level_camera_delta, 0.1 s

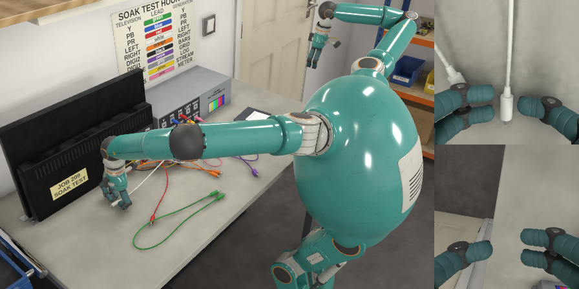R 407 733 1627, -9 99 5, -42 1 -91, 26, tips 0 -22 130, 12 21 131, -12 21 130. L -317 929 998, -11 99 10, 73 15 -67, 21, tips 0 19 129, 12 -19 130, -12 -19 130. Base. Camera 1785, 0 57 82, 100 -1 0

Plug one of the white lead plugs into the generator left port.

R500500500500500500501t500500500i500500500m500500500 L500504500500500500497t500498499i500503499m500503499 B500500500
